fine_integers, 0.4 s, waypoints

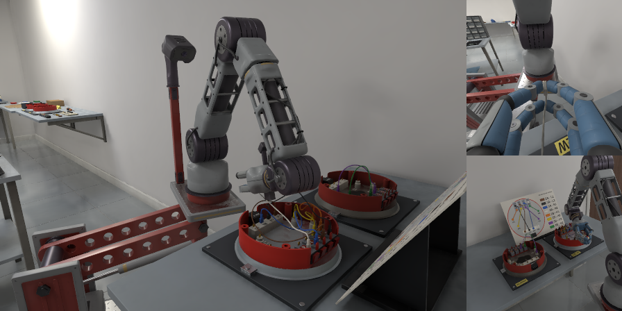R 351 -285 107, -3 93 -36, 100 3 -1, 1, tips 18 -7 146, 18 10 146, -18 5 147, -18 -5 147. Base. Camera 23 -1037 414, 34 90 -27, 93 -36 -2
35129,-28468,10710,-14549,-14881,-9836,53,1847,-669,14621,1842,984,14646,-1842,507,14681,-1842,-529,14674,0,0,0

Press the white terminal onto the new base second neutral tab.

35084,-27945,10710,-14569,-14917,-9803,0,1847,571,13971,1842,-927,13692,-1842,-1456,13621,-1842,1432,13617,-12,-1,-3
